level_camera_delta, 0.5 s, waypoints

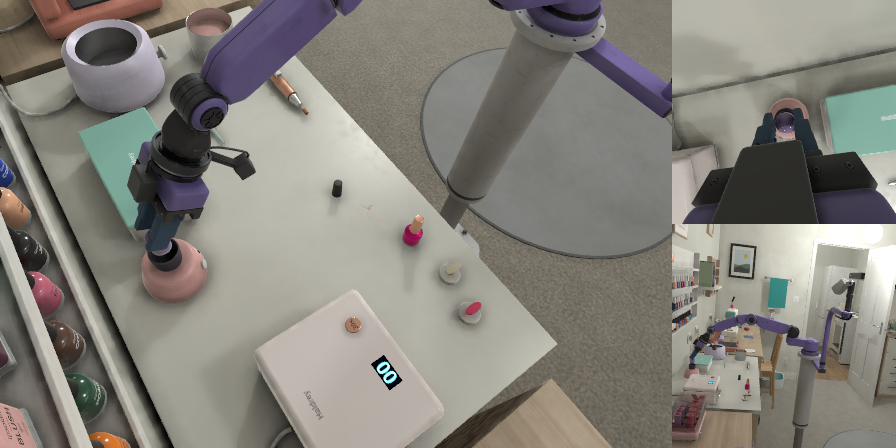R -212 557 312, -41 87 -27, -55 0 83, 28. Camera 695, 6 86 51, 100 -7 0

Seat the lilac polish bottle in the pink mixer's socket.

R499501499500500500494
